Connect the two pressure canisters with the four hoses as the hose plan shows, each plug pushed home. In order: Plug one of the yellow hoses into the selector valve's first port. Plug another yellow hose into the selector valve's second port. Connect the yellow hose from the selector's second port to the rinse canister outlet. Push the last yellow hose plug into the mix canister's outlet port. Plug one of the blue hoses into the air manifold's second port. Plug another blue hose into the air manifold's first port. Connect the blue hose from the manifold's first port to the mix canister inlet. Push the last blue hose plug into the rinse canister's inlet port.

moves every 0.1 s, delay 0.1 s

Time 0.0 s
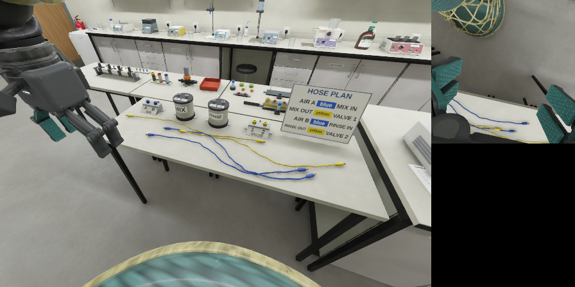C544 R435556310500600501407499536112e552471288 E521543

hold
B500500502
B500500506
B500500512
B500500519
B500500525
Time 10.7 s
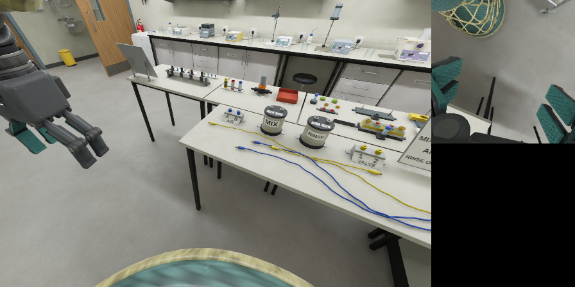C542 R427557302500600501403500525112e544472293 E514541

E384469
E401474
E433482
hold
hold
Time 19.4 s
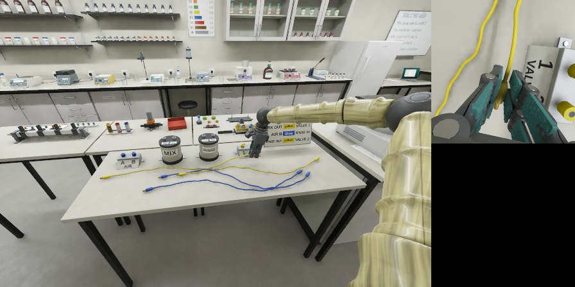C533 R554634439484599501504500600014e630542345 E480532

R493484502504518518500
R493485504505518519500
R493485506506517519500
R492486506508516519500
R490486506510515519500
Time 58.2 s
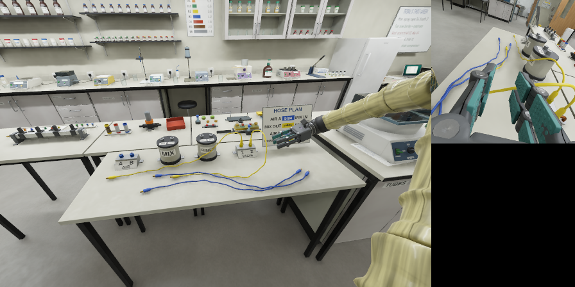C533 R575604419408534479478500598032e624517330 E480532

R466472479504474491500
R461477482504474491500
R459482485505473492500
R460486487506474492500
R461491490507475493500
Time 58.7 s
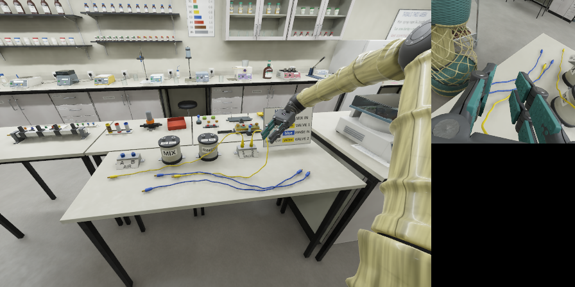C533 R559590410435552444435500576032e607503337 E480532

R463493492507475495500
R462496493507475495500
R457494492508475495500
R452495492509475496500
R453497493510475497500
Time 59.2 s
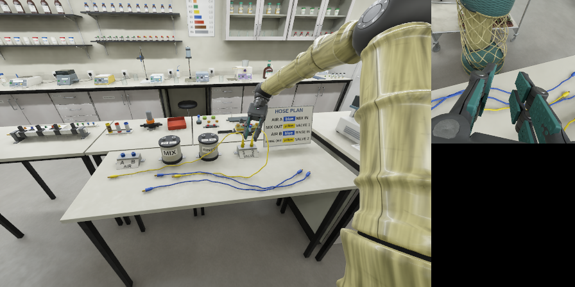C533 R537587406472566430407500537032e583495342 E480532

R456499495510475498500
R457500496510476499500
R456501496510476500500
R455501496510476501500
R454502497510475502500
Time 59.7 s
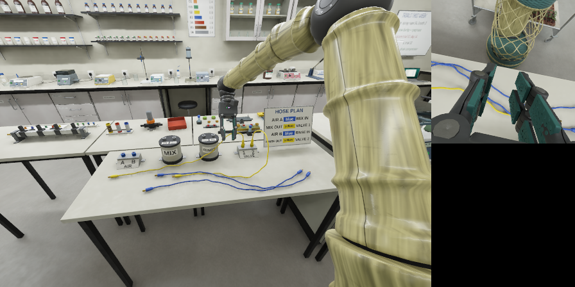C533 R512587404506579439400500490032e560490343 E480532

R454503498510475503500e470496497
R455505498509476504500
R456506498509476505500
R456507499509476506500
R456508499508476506500
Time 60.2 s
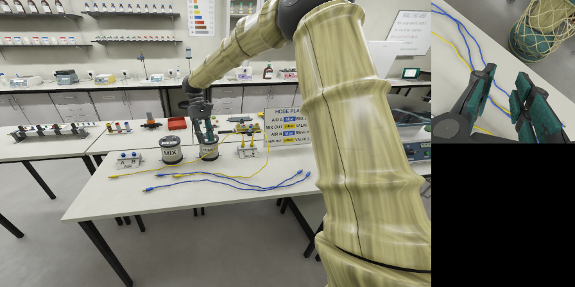C533 R487590403525589462416500445032e543488341 E480532

R456512500508476507500
R457516500507476508500e486505502
R460521500506476508500e490508506
R464526502506476509500
R471533504505476510500
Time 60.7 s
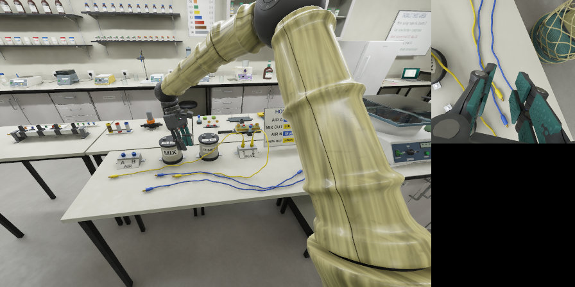C533 R464599403525596486450500413032e532490341 E480532

R478538505504476510500
R486542506503475511500
R492544506502475511500e518523523
R497545506501477510500e522527526
R499543507500478510500e522529525
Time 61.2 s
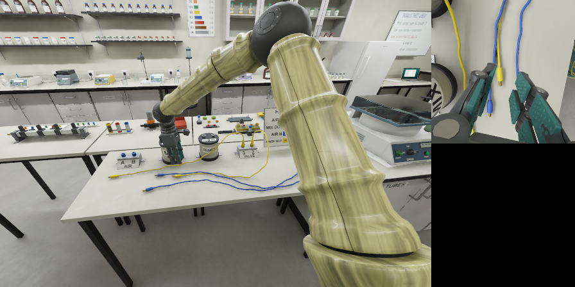C533 R454621406510599500496500400032e534499350 E480532

R500536505499483508500
R502526503499489505500
R502513502500495503500
hold
R501500500
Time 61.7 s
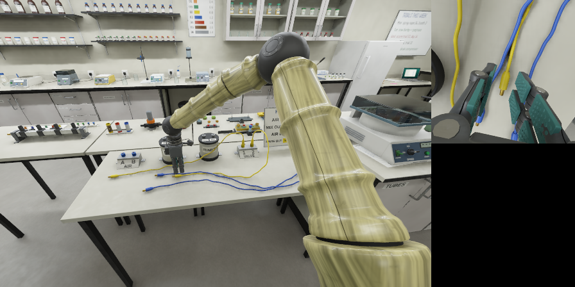C533 R454635408500600500519500402032e541511359 E480532

hold
hold
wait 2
R501500500
hold
R500500500
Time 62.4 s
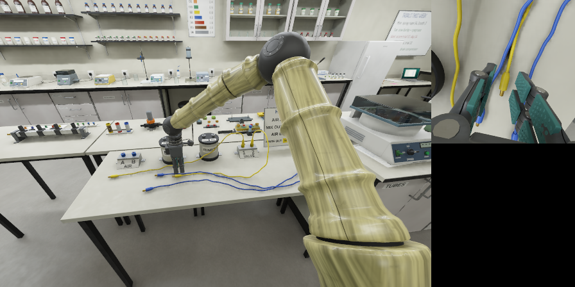C533 R454635408500600500519500402032e542511359 E480532

R499500500
hold
R500503499500498500489
R502511497500495500500
R502516496500495500500
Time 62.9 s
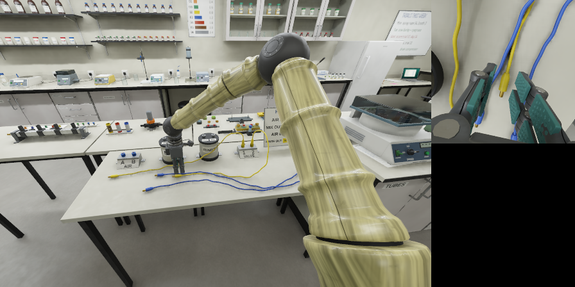C533 R454636408500600500521500402026e541511360 E480532

R501516497500497500500
R501512497500498500500
R501506494
R502501492
R502499491
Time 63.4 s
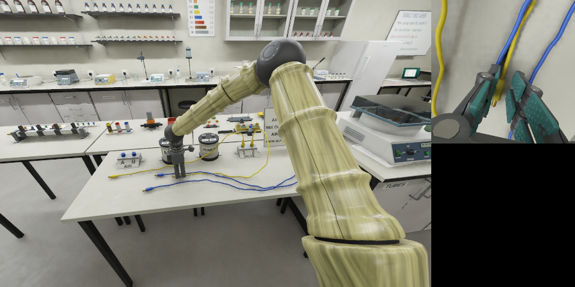C533 R455642406500600500525500403021e541514361 E480532

R502501492
R501505496
R500507499
R500508499
R501508499
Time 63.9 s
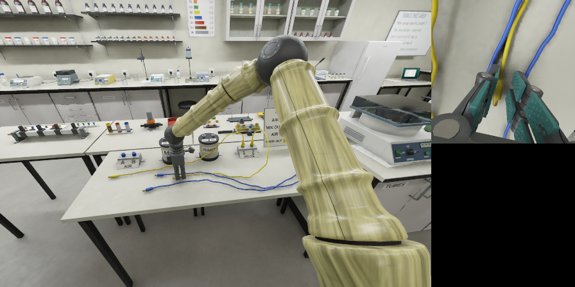C533 R455643404499600501525501403021e541512360 E480532

R501508498
hold
hold
hold
R499502499
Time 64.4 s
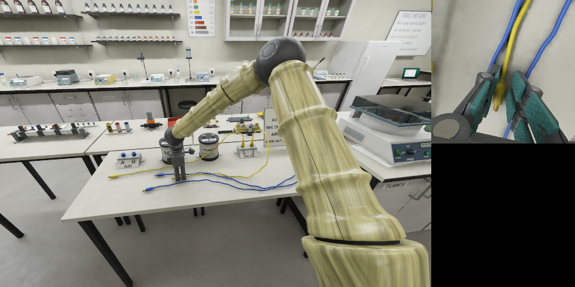C533 R456644404500600500525500403021e540513361 E480532

R499502499499500500479
R499501500
hold
hold
R500501500
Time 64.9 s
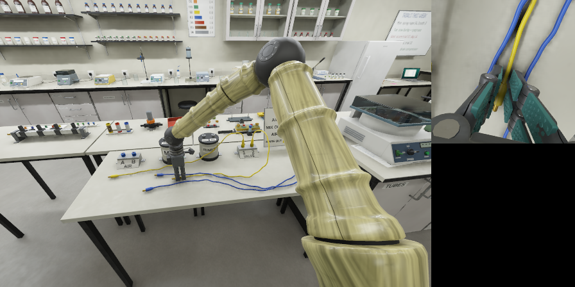C533 R455645403500600500525500403014e540513361 E480532

hold
hold
R500489500501500499500e504495498
R501476500501498497500e503488493
R501465500503493490500e486479485
R501462501506488483500e469474478
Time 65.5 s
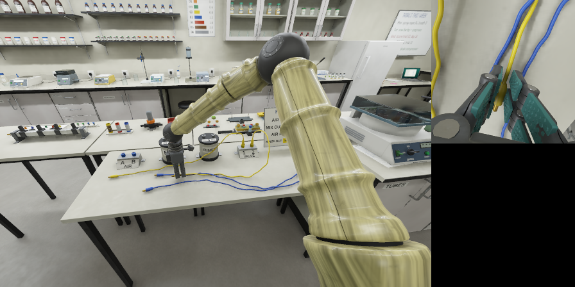C533 R456638403504600501528500404014e541511359 E480532

R500461502508485479500e461472473
R502461502510485478500e460473470
R505460504511485479500
R508461507512485480500
R511463511513485481500
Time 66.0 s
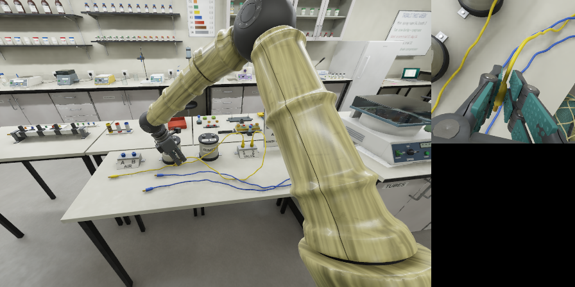C533 R458617405536590523553501415014e524497345 E480532

R513466515514485481500
R517470519515485482500e478482471
R521474522516485483500e481484473
R524477524517485484500e481486473
R525481525518485485500e479490474
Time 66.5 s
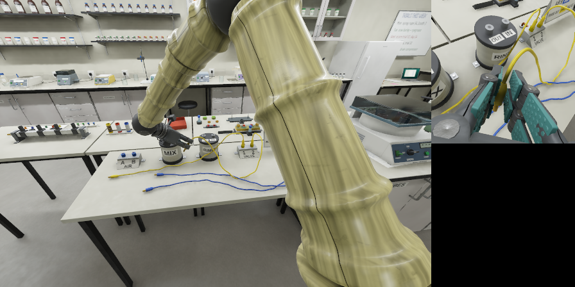C533 R467601415551564557574500433014e511486329 E480532

R524483526519485486500e478494477
R523485528519485487500e476498482
R523488531520486488500e476504490
R520492533521485490500e487511506
R512499535521485491500e496520523
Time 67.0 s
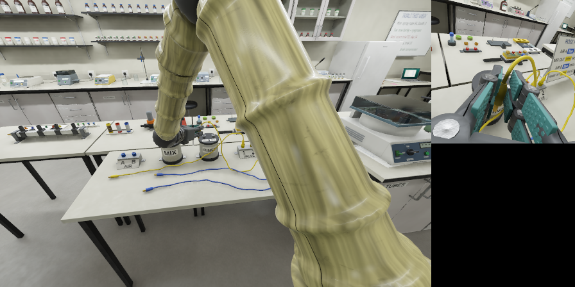C533 R480592431543526586590500456014e500483320 E480532

R506505536521485492500e490528529
R500508533519487493500e483532527
R496509526515489495500
R497508519509494498500
R499506513
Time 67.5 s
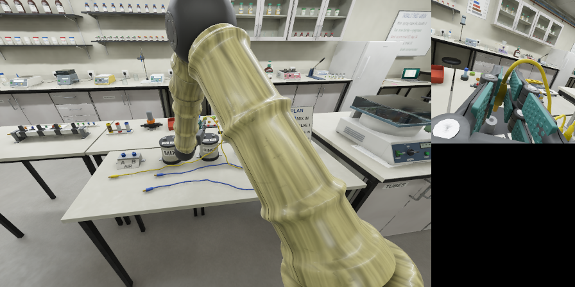C533 R481595448523493597597500477014e495497332 E480532

R500503506
hold
R500500500
hold
R500500500500500499500
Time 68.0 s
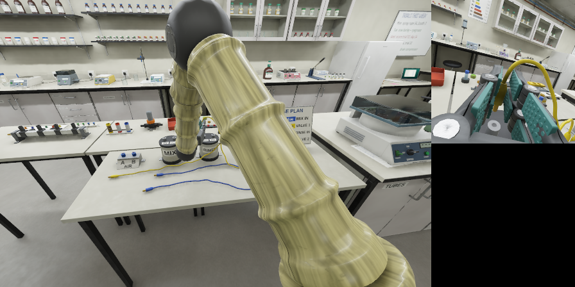C533 R481596450522491597598501478014e494500335 E480532

hold
R501502499
R504507498
R504510498
R502510498
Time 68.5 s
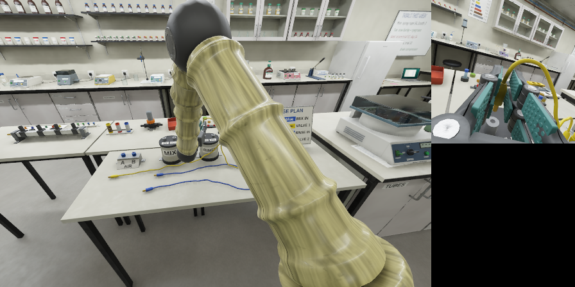C533 R482598450522491597598500478014e493501335 E480532

R500508499
R500506500
R500505500e502504504
R500505499
R500505500
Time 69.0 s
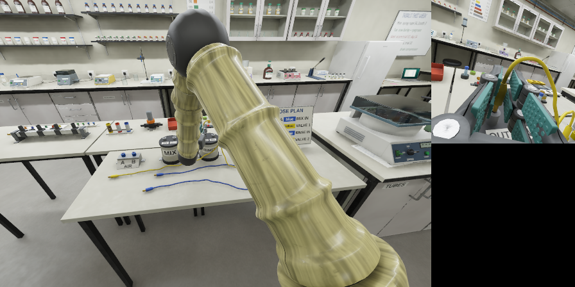C533 R482602450522491597598500478014e493504337 E480532

R499505500
R500504500
hold
R500501500
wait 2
R500507500
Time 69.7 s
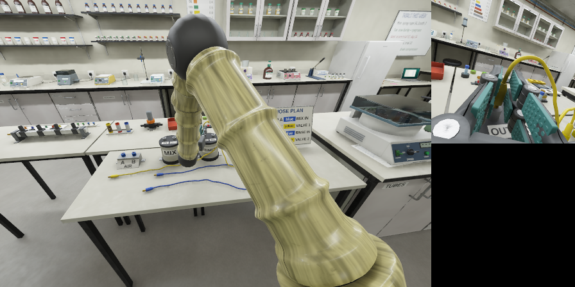C533 R482604450522491597598500478014e492505338 E480532

R500513500
R500519500
R500524500e498514511
R500524500
hold
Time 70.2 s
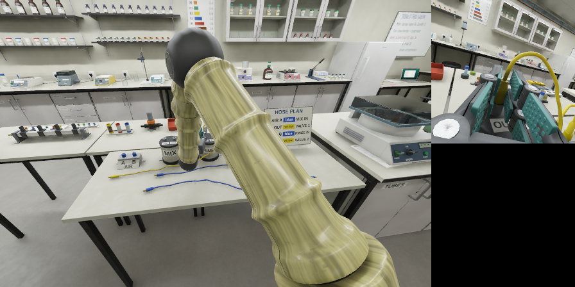C533 R482608451522487597598500478015e490510342 E480532

R500510500
R500500500
R499496500
R499494499
R500493499
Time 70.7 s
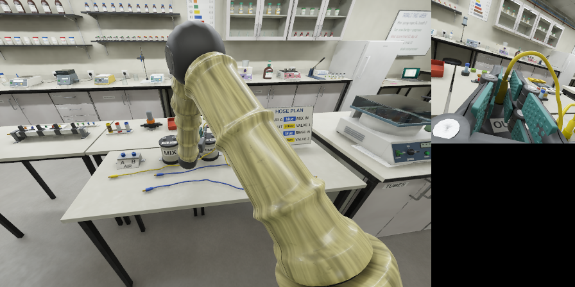C533 R482607450522492597598500478014e491507339 E480532

R499494499501499500500
hold
hold
R499496498501500500518
R499497498
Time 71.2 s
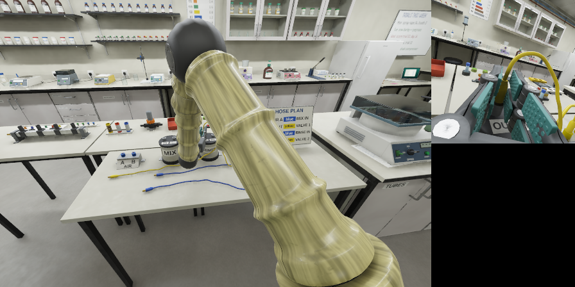C533 R482607450521492597598500479014e491507339 E480532

hold
R499501497
R498500490e500497497
R496497478499501500500e500490490
R491495466492503502500e503478480
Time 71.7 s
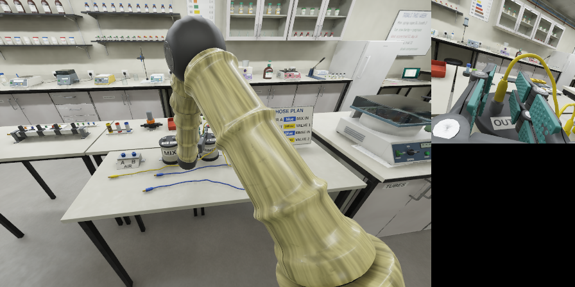C533 R481606446521491597598500478032e491506338 E480532

R486496460485505504500e508468474
R478498461480507506500e512468475
R469501465478508507500e514474481
R460504472477509508500e513483490
R455506478477509508500e512492500
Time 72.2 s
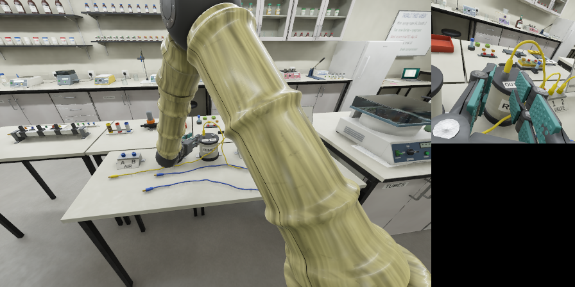C533 R469605427532524592594500467032e495491327 E480532

R452507482478509509500e512501510
R450507484479510510500e510510517
R448507486479511511500e507517523
R447508488479512512500e503523527
R446508489481512512500e497528527
